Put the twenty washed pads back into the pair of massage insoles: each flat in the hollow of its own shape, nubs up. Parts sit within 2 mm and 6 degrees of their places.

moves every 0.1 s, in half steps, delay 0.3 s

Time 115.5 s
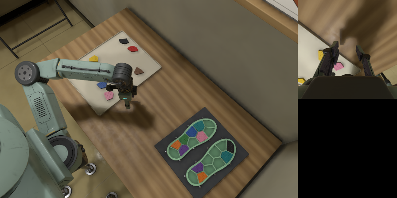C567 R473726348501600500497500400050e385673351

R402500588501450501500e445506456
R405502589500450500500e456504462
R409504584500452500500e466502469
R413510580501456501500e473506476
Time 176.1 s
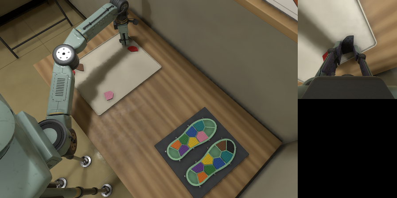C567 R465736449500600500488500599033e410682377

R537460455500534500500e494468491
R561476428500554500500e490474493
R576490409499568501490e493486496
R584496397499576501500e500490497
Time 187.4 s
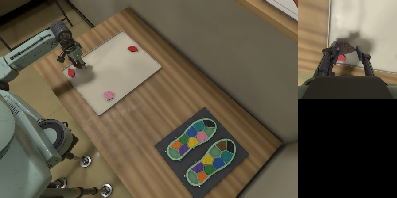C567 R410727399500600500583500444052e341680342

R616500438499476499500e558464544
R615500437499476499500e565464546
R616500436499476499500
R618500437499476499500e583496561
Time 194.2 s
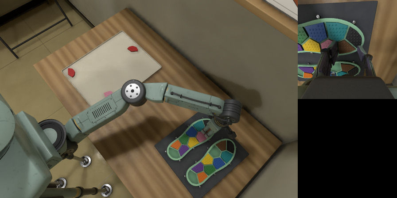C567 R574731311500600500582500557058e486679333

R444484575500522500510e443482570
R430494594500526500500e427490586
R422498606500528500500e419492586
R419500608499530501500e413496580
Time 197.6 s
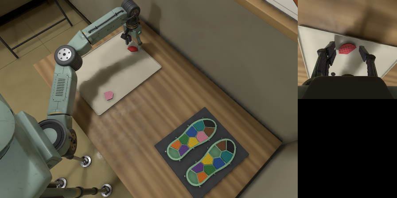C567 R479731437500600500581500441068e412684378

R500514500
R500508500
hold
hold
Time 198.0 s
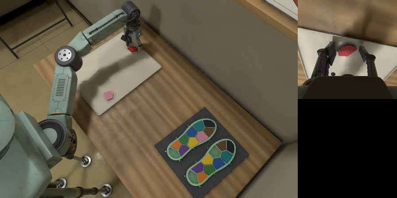C567 R479736437500600500580500440068e411687378

R500500500500500500484
hold
hold
hold
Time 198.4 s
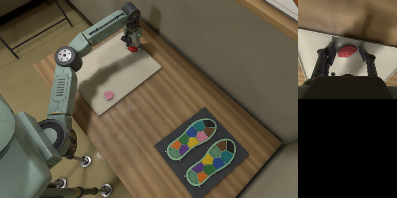C567 R479736437500600500580500440068e411687378

hold
hold
hold
R500500500500500500490
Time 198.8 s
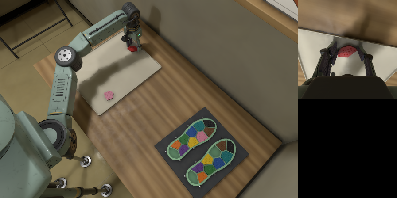C567 R479736437500600500580500440059e411687378

hold
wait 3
R500490500
R501480499e501482496
R503462492500506500500
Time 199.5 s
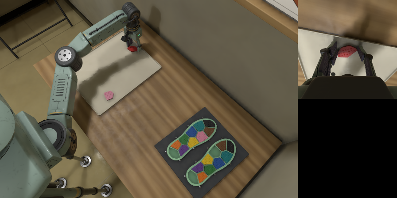C567 R479736437500600500580500440059e411687378

R506454480500516500500
R516458451500536500500
R525474420500554500500
R532486398500568500500e465492496
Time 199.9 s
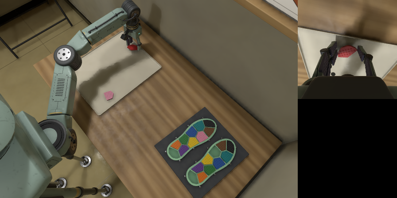C567 R479731436500600500578500437059e412684378

R533496391497574500500e475496497
R535500387497578500500e486500500
R536502386497580500500e496504501
R536500383497580500500e501506501
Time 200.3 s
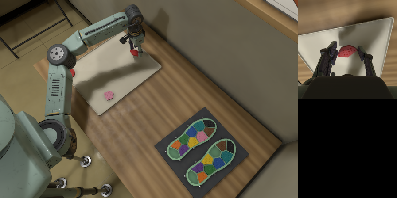C567 R485726416500600501540501408059e405680377

R536500386497578500500e510506501
R536500383499580501500e520508503
R535500387499578501500e528508503
R536500383497580500500e537508503
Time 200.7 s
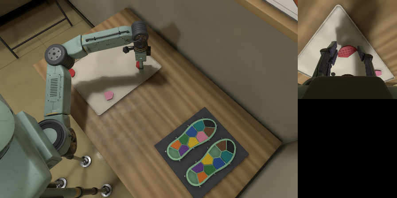C567 R492726395500600500491500400059e404681377

R536502383497580500500e544506502
R536500383500580500500e548494497
R536500386500578500500e551476492
R535500387499578501500e558478490
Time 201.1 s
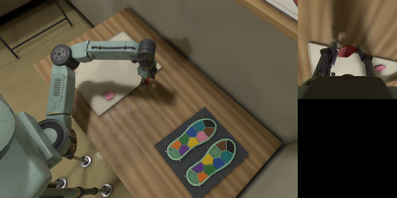C567 R500726367500600500433500426059e412682377

R535500387497578500500e567494491
R536500388499576499500e574506489
R535500387499576499500e578508485
R535500387500578500500e584506479
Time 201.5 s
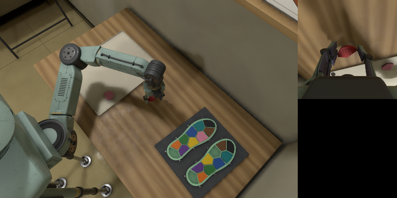C567 R507726343500600500403500475059e424679376

R533500388500578500500e588506472
R535500387497578500500e592508465
R535500387497576500500e594510458
R535500393499572499500e589510454
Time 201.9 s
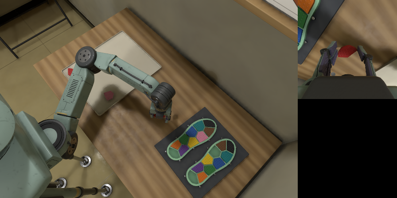C567 R514726322500600501403500525059e437680373

R530502400499568499500e579506452
R526506415499560499500e565504455
R522510428499550499500
R516514448499536499500
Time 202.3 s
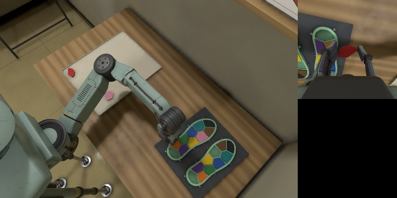C567 R522726297500600500435500576059e461682361

R512514463500524500500
R507512482500514500500
R503506492
hold
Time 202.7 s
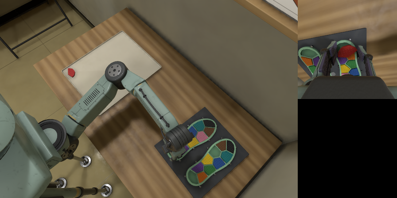C567 R525728285500600500459500591059e470684355

hold
R500500500
hold
hold
R500506500
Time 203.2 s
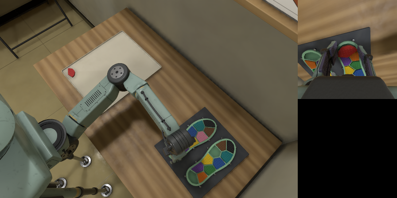C567 R526729284500600500461500592059e471684354

R501512499500502500500
R501514499
R500514500
R500514500
R500512500
R500508500
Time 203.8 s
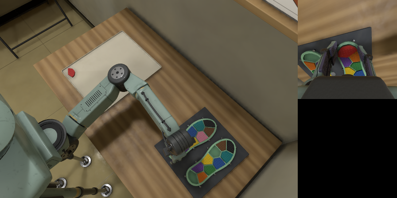C567 R526731283500600500462500592059e471686354

hold
hold
hold
hold
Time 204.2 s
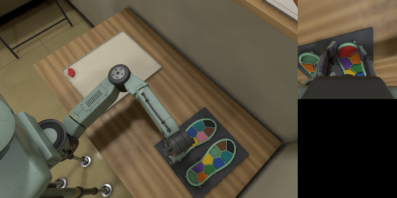C567 R526733283500600500462500592059e471687354

R500504500500500500510
R500504500500500500506
hold
hold
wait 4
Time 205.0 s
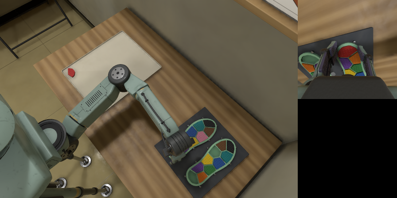C567 R526733283500600500462500592060e471687354

R499498501
R499492501
R496480504500498500500
R490468510500496500500e489480506
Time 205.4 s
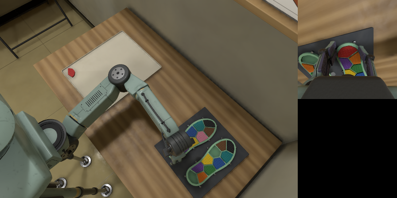C567 R526734283500600500462500592065e471687354

R470468527500490500500e467478524
R440476551500482500500e439486546
R416486572500474500480e408486563
R402494583500470500500e375466567
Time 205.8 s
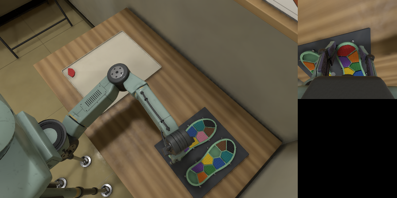C567 R524729285500600500460500592065e468684356

R396500588499468501500e360472563
R393500588500468503500e360494554
R393500588500468503500e357512546
R393500588500468503500e351520534
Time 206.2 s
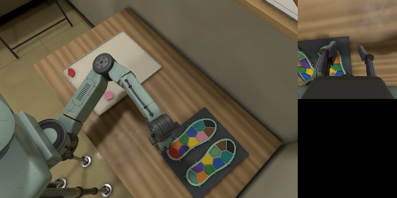C567 R509726298501600500446501584060e452680367

R396500588500468503500e343510517
R396502588500468503500e327488496
R393500591500466503500e326496481
R393500588501466501500e328498462
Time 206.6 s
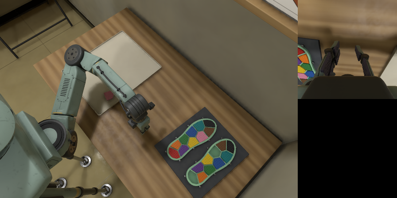C567 R485726318501600500426501568045e413682377

R395500590501468501500e331498445
R396500588500470503500e345504434
R398500587499468501500e359494417
R398500587501468501500e378498413
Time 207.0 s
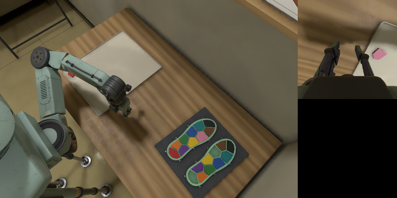C567 R463727337501600500412501548045e376681370

R393500588501468501500e392504410
R395500590501468501500e410492409
R396500588501468501500e428492416
R395500590501468501500e445504430
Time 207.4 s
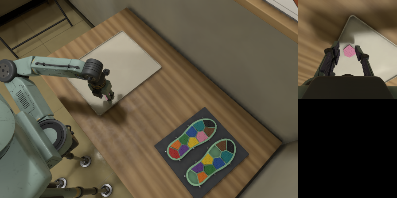C567 R444726353501600500404501530045e355681357

R398502587501468501500e461490438
R398500587500468503500e472472443
R399502586501470501500e480482457
R409508579501472501500e486504477
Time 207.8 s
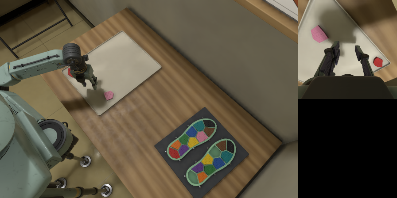C567 R419727373501600499400501504045e336681336

R423516567501476501500e490516490
R443520551501482501500e494516497
R463518534501488501500e496512499
R482514518e499502499
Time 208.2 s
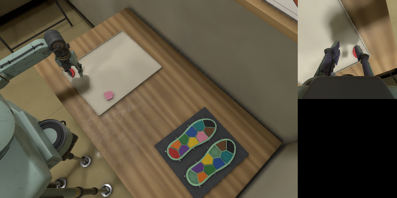C567 R401727389501600499401501485045e333680330

R494508508501498501500
hold
hold
R500500500
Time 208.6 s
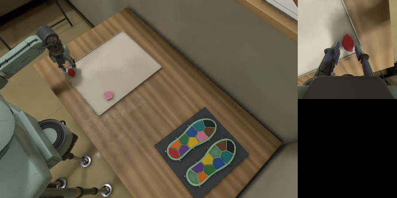C567 R392731396501600499403500475045e332682330

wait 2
R500508500
R500516500
R500520500
R500518500
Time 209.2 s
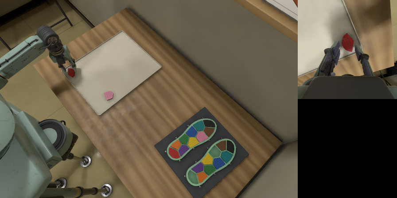C567 R392731397500600500403500475045e332682330

R500514500
R500508500
hold
hold
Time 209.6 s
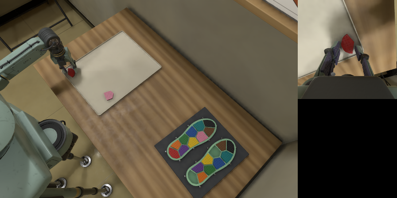C567 R392735396500600500403500475045e332684330

R500500500500500500485
hold
hold
hold
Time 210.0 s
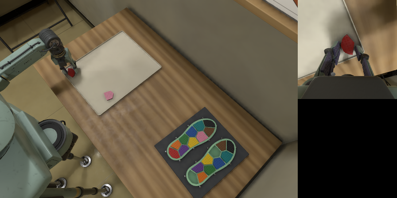C567 R392736396500600500403500475044e332685330

hold
hold
hold
R500500500500500500490
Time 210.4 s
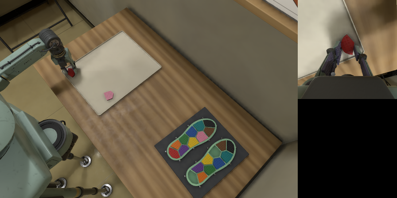C567 R392736396500600500403500475036e332685330

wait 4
R500492500
R501480499
R507462493500496500500
R520452483500490500500e506470497
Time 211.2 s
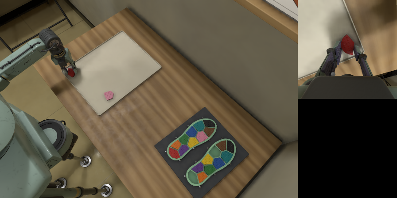C567 R392736396500600500403500475036e332684330

R546460461500476500500e507462496
R570474440500460500500e510462499
R588488421500450500500e516456502
R597496413499444499500e521454507
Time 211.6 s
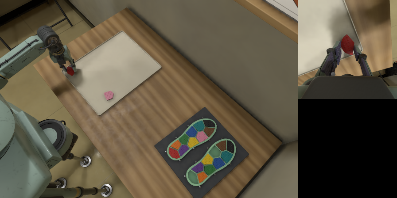C567 R394729395500600500404500472036e333681330

R601500409499442499500e525462520
R604500409499442499500e532478538
R604500409499442499500e539494557
R601500409499442499500e548504571
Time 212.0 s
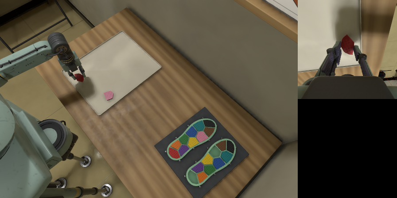C567 R411725380499600501419500442036e336672330

R601500409499442499500e563502581
R602502410497442497500e580496584
R602502410497442497500e598504591
R605500407499442499500e618502594
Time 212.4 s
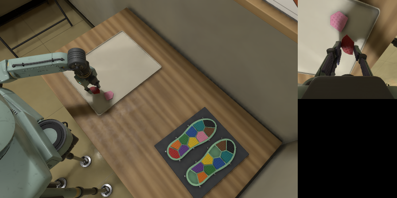C567 R435725358499600501455500411036e348668345

R602500410499442499500e638506589
R604500409499442499500e658516583
R602500410500442497500e665514565
R605500407500440497500e674502542
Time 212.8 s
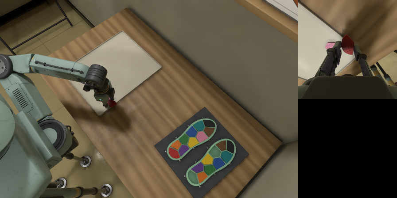C567 R456725339499600500495500400036e373667363

R604498409499442499500e675508524
R604500409499442499500e670508507
R604500409500442497500e667510487
R601500412500442497500e652502468
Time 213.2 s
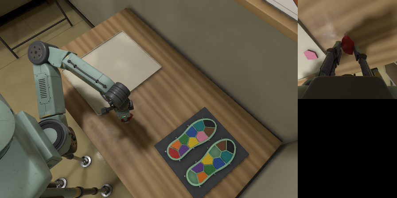C567 R477725320499600501536501407036e409668373

R602500407500442497500e650510459
R604500409500442497500e639504444
R605500407500442497500e632516437
R602500410500442497500
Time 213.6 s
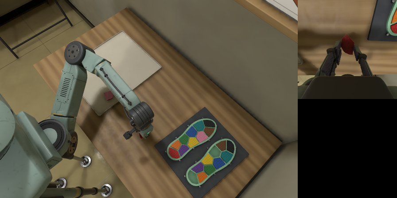C567 R495725304499600500567501426036e435669370

R602500410499442499500
R604498412500440497500
R598500414499444496500e577486407
R592502420499448496500e566490410
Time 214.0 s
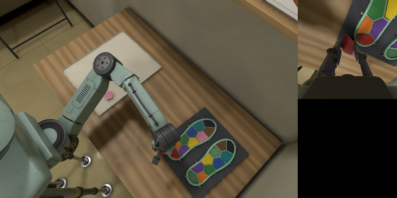C567 R519725282499600501593501465036e468669351

R581504431500456497500e554498418
R567510445500464497500
R547514462500474497500
R534516475500480497500
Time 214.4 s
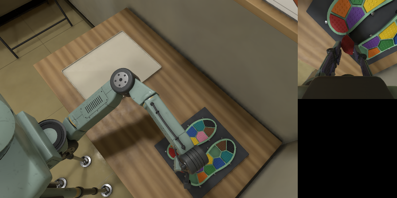C567 R539725264499600500600501503036e483668332

R520512489
R511506494499496499500
R504502499
hold
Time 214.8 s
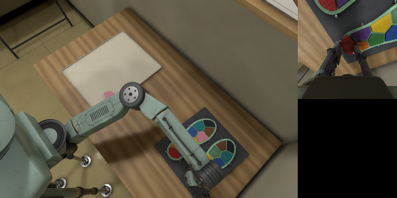C567 R548728257500600500598500521036e488670324

hold
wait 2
R499504501500498500500
R499508501
R500512500
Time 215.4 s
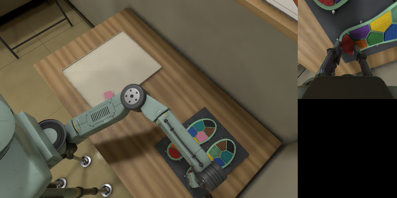C567 R549729256500600500598500521036e488671324

R500512500
R500510500
R500508500
R500506500
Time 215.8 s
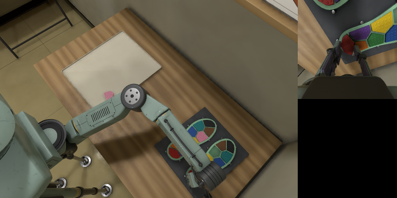C567 R548730256500600500597500522036e488671324

hold
hold
hold
hold
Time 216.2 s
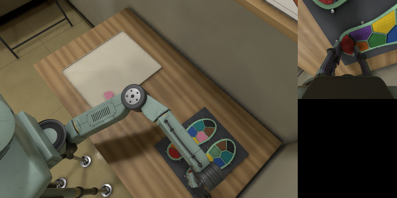C567 R548732256500600500597500522036e489672324

R500502500500500500510
R500502500500500500506
hold
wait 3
R501496501
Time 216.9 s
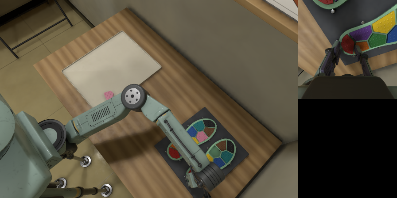C567 R548732256500600500597500522042e489672324

R500490503
R493480507500502500500
R483474517500508500500e486482517
R459478541500518500500e467478546
R436486566500526500512e449482576
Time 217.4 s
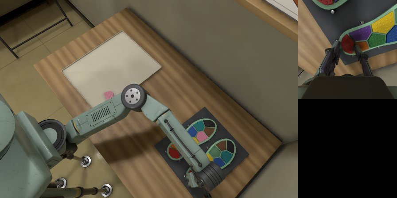C567 R548731257500600500598500522042e488671325

R417494584501534501500e437502596
R409498593500538503500e433530606
R406500596500538503500
R405500597500538503500
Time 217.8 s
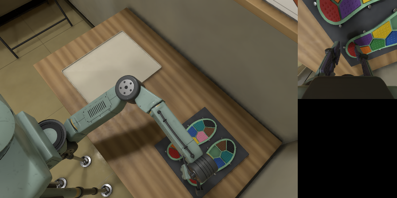C567 R538726267501600500600499508046e478668339

R403500596501540501500
R405500597501540501500e388508577
R406502596500540503500e379508569
R406500596500538503500e378524561
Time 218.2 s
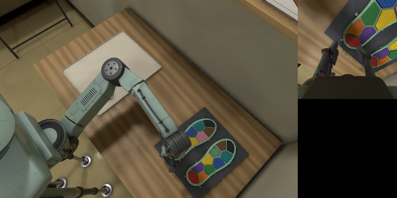C567 R519726287501600500598499480054e460674360

R406500596500538503500e375536553
R405500597500540503500e365536543
R405502597501540501500e353520527
R407500594501538501500e347506510
